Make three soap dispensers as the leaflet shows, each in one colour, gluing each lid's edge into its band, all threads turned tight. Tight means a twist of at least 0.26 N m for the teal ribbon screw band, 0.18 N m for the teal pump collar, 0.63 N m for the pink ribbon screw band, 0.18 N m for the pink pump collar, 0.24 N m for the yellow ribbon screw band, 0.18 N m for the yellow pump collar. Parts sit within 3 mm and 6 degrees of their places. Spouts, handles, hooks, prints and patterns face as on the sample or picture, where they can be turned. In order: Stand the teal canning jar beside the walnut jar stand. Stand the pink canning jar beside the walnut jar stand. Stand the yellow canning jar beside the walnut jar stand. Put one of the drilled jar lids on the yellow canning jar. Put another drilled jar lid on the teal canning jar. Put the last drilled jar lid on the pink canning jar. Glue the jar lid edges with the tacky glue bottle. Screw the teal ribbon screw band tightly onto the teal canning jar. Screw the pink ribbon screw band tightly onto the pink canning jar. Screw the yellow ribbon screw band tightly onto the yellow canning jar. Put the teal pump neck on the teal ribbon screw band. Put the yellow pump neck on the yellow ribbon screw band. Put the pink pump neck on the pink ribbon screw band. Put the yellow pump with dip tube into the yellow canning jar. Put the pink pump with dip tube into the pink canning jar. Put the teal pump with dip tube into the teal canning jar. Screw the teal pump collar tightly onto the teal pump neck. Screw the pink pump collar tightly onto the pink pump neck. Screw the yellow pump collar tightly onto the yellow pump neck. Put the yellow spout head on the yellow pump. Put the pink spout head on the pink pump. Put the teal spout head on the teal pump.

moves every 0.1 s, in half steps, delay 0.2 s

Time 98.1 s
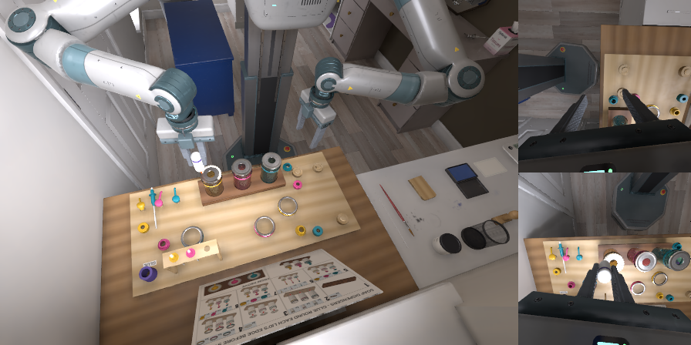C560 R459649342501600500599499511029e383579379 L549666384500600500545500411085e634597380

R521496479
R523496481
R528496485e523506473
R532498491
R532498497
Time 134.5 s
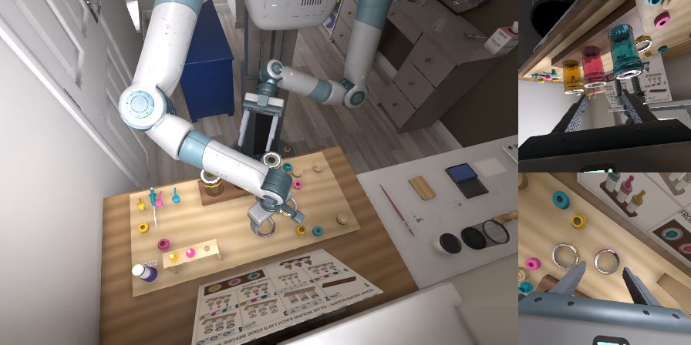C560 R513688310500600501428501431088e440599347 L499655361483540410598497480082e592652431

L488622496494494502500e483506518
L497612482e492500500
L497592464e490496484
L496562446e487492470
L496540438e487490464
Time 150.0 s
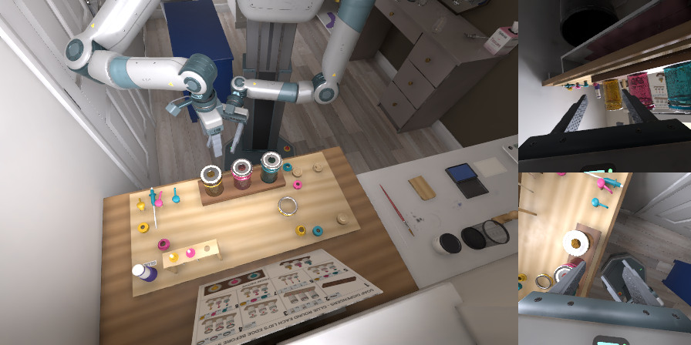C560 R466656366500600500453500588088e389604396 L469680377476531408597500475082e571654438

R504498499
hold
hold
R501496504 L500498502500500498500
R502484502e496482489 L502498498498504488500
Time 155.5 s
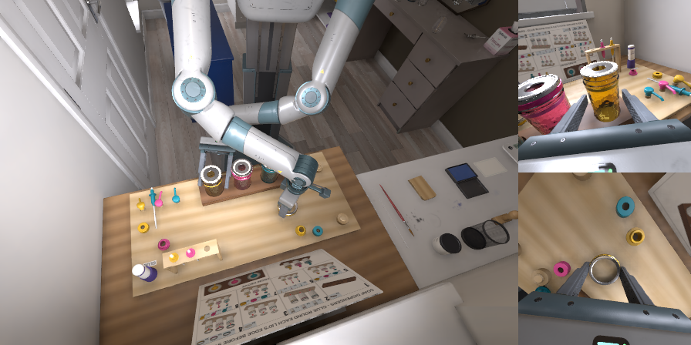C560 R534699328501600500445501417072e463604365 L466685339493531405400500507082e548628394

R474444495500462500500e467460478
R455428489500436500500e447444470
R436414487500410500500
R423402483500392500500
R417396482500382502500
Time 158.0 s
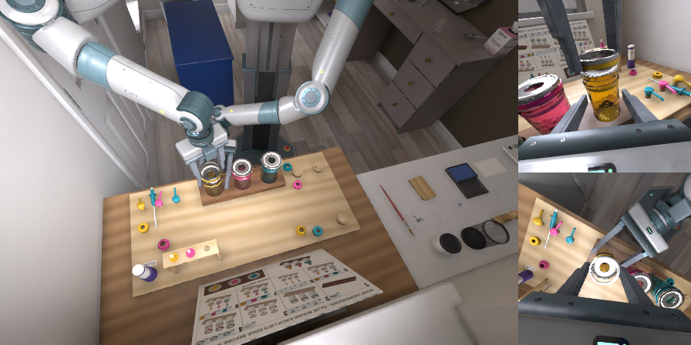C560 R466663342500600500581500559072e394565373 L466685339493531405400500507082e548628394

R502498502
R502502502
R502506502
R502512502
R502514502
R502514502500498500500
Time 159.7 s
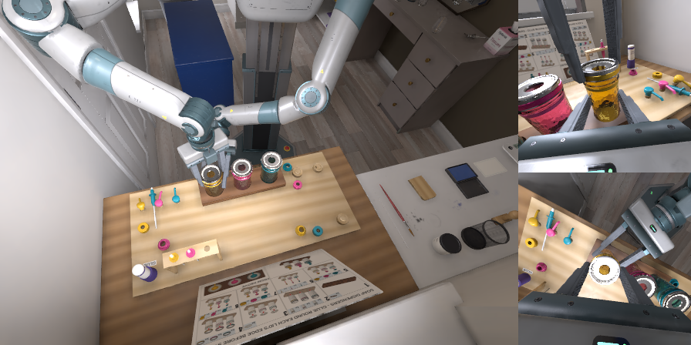C560 R466667342500600500583500555072e394567373 L466685339493531405400500508064e548628394

R501504504500634500500e498526509
R501504504500644500500
R501504504500646500500
R500504502500648500500
R500504502500648500500e496528511
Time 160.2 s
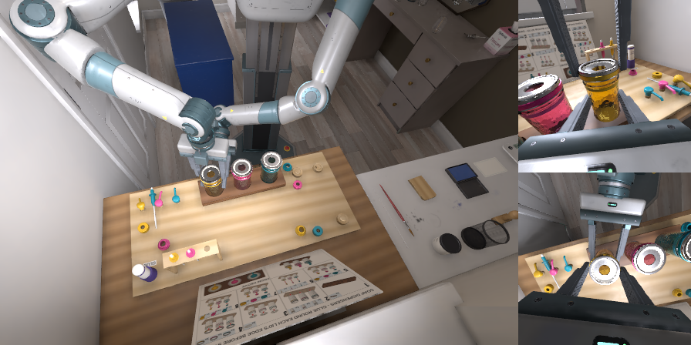C560 R467667342500600500598500479072e394571374 L466685339493531405400500508064e548628394

R500504502500648500500
R501504504500648500500
R501504504500648500500
R501504504500648500500
R501504504500648500500e497528513
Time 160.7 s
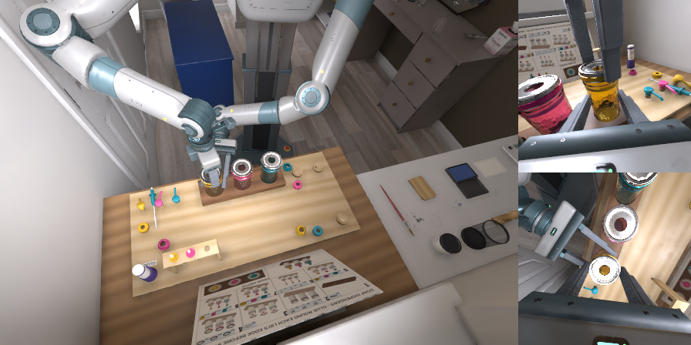C560 R467668342500600500534500406072e393577377 L466685339493531405400500508064e548628394

R501504504500648500500
R501504504500648500500
R501504504500648500500
R501504504500648500500
R501504504500646500500e501530514
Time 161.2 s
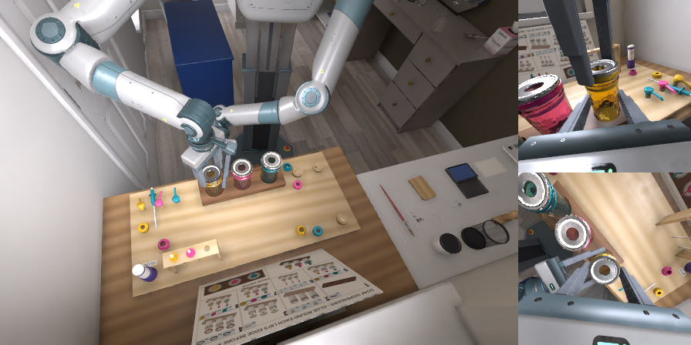C560 R467668342500600500439500421072e393583379 L466685339493531405400500508064e548628394

R501504504500646500500
R501504504500648500500
R501504504500648500500
R501504504500648500500e505536515
R501504504500648500500
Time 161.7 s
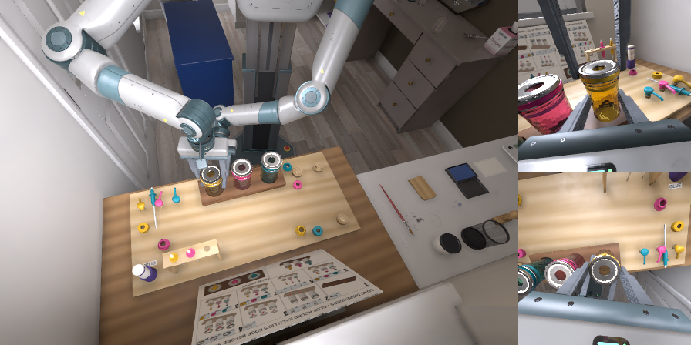C560 R467668342500600500400500510072e393589382 L466685339493531405400500508064e548628394

R501504504500648500500
R501504504500644500500e507534515
R501504504500624500500
R501504504500600500500
R501504504500566500500
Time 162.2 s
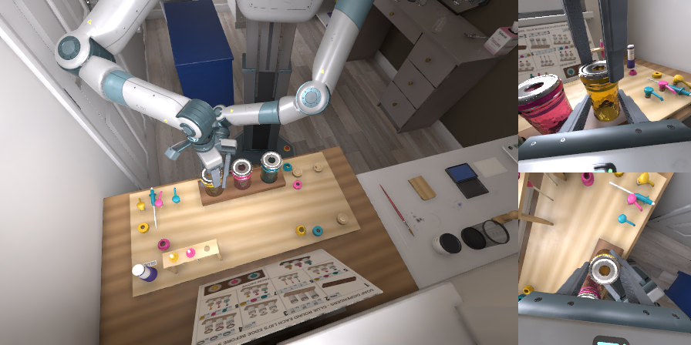C560 R467668342500600500453500588072e394596385 L466685339492531405400500508064e548628394

R500502502500540500500
hold
hold
hold
hold
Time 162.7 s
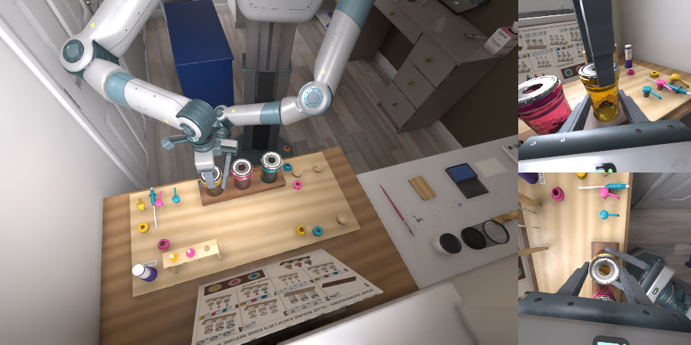C560 R466668342500600500485500599071e394598386 L466685339489532406401500511064e550628393

R503500504500506500517 L505498503498492500518
R503498504500502500500 L505496505
R502484502 L504494518
R500470500 L503488532
R491456496 L506476558
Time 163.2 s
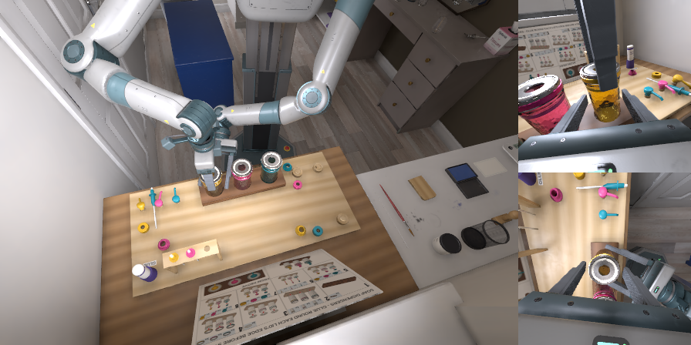C560 R467669342500600500486500599088e394599387 L466684339492531405400500509082e549628394

R481452488 L508462578e515518515
R465456477500502500500 L507434574e522516510
R448470466 L507406554500500500500e518500490
R433494455500504500500 L508378527500500502500e513472463
R426520450 L511366512503498504500e510456449
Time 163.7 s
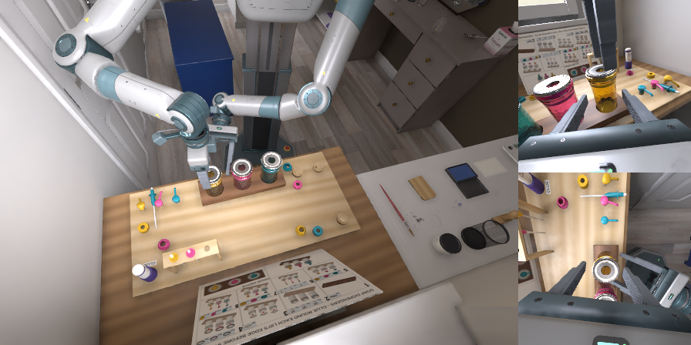C560 R463661340500600500486500599088e392595386 L467678351492531405400500508082e550630396

R438534458 L526370507513494514500e524460448
R457536472500502500500 L547388511525488523500
R479524486 L575424517540482535500
L596460521550474545500
L609490524557466548500
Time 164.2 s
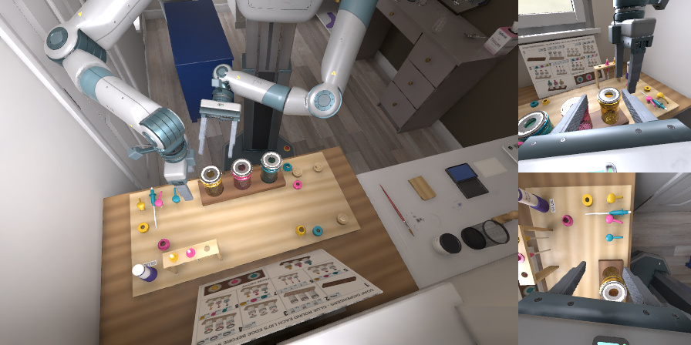C560 R451665331501600500488500599088e388593388 L471654354493539408400492504082e555625388

L614504526559460549500
L614508528558456545500
L610510526558454541500e582534540
L603508526554454536500e584482483
L595506525549456529500e585448446
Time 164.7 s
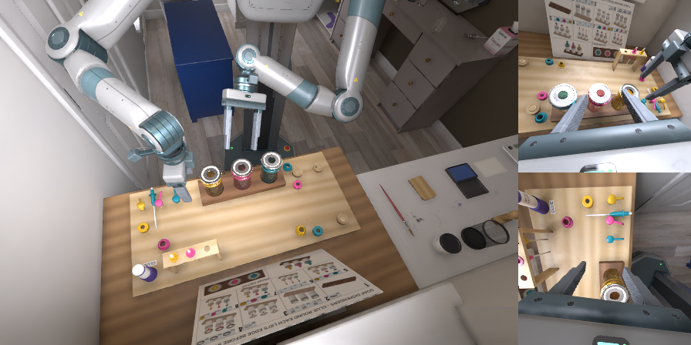C560 R450666331500600500489500599088e388593389 L492652358494570429411465472082e573632392

L591504524546456523500e585436436
R502498502 L597506527552452522500e588444453
L604506530555446521500e597448468
L611506532559440518500e607444474
L611514534558438513500e612438479
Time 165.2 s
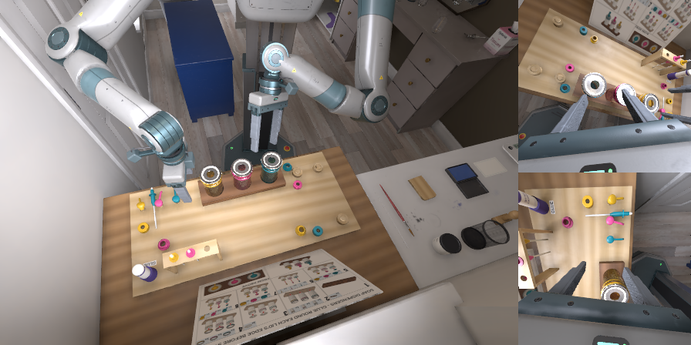C560 R450667331500600500489500599088e388593389 L511654363496590456433465434082e590626387

L607536533557440507500e614438487
L594564530550446504500e607442496
L572598524539458502500e586468511
L548620517525472501500
L527630511
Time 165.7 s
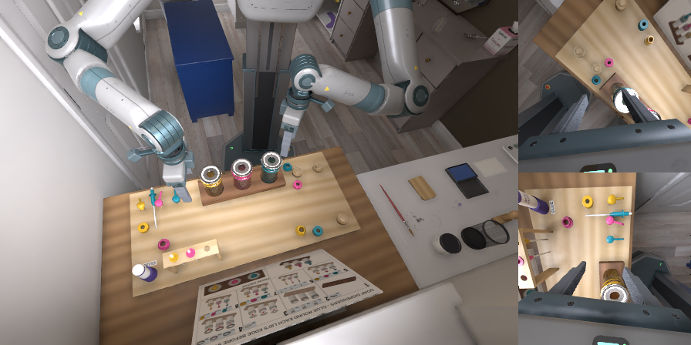C560 R450666331500600500489500599088e388593389 L532661369500600492468492406082e612615383

L511622506
L505596503502498500500
L502568502
L500536502
L500516502
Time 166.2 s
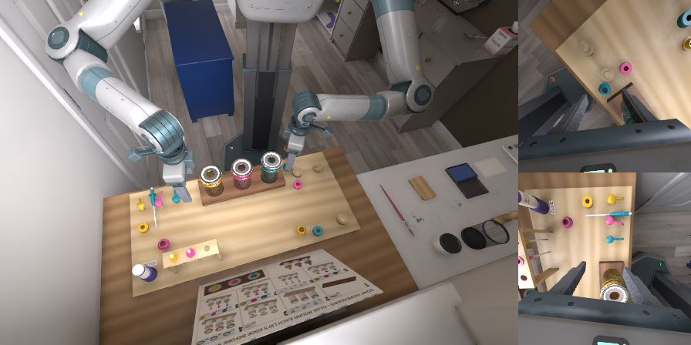C560 R450666331500600500489500599088e388593389 L536684370500600501477501403082e619618390

hold
hold
L500498502498500500460
L500498502498500500460
L502498502498500500469
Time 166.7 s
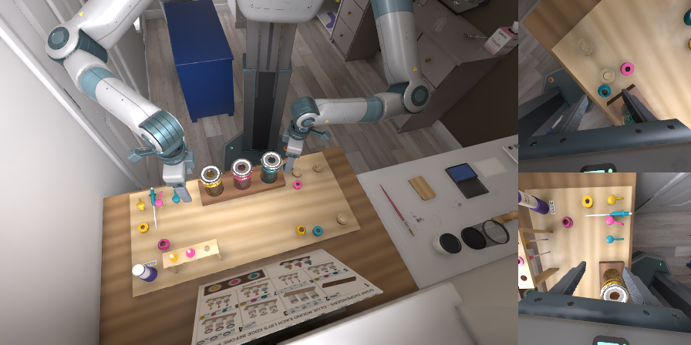C560 R450666331500600500489500599088e388593389 L536688370500600501477501403082e619620391

L502498502500500500500
hold
L500506502
L501518504
L501534504
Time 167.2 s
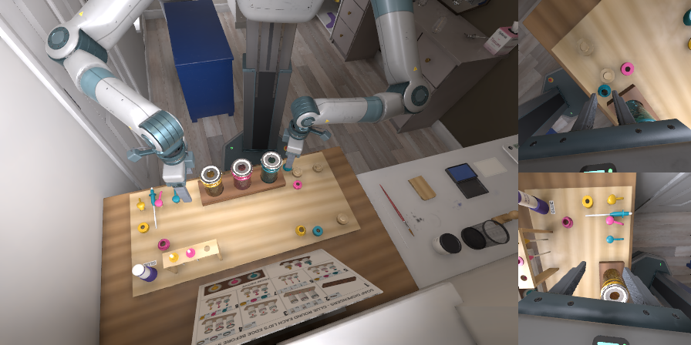C560 R450666331500600500489500599088e388593389 L536688370500600500477500403037e619620391

L501546504
L503548504
L501540504
L502526502
hold
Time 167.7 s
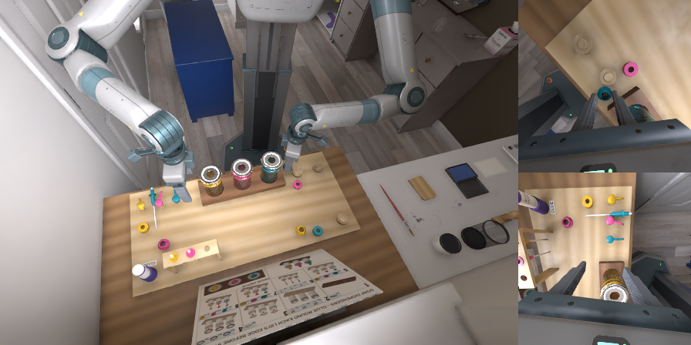C560 R450666331500600500489500599088e388593389 L536695370500600500477500403037e618622393

L500504502
hold
hold
L500498502500500500463
hold
hold
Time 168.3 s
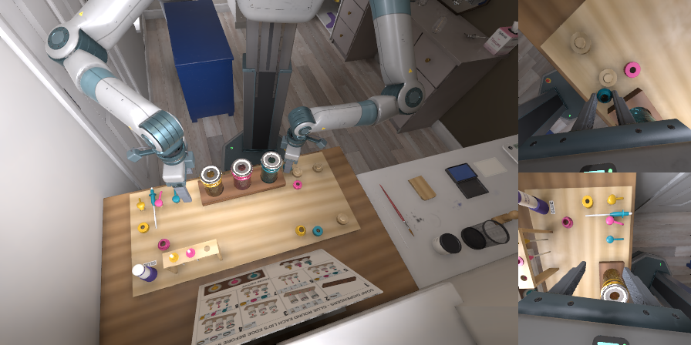C560 R450666331500600500489500599088e388593389 L536698370500600500477500403037e618623394

hold
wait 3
L502490502
L502478502500504500500
L500456500500518500500
L495434497500538500500
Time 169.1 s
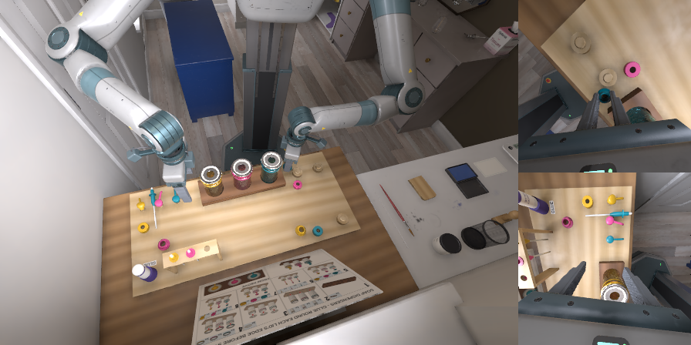C560 R450666331500600500489500599088e388593389 L536697370500600500477500403025e618623394

L491408494500564500500
L486388493500586500500
L484372491500602500500
L484366491500610500500
L481372490502610500500
